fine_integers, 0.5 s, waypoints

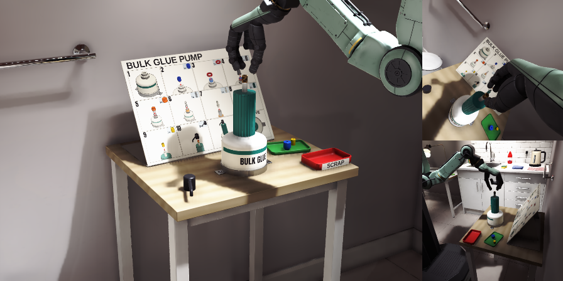R 547 110 282, 7 1 -100, 97 23 7, 26, tips 20 34 149, 31 78 150, 9 79 150, -13 49 80. Camera -647 963 607, 80 -50 -34, -53 -85 -1
54668,10968,28169,19147,24304,779,2587,1972,3356,14893,3060,7839,15005,852,7868,15016,-1318,4884,7972

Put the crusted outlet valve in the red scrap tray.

54675,11025,25860,19144,24304,780,1281,1972,3956,14893,3061,7161,15009,851,7083,15023,-1317,4898,7987
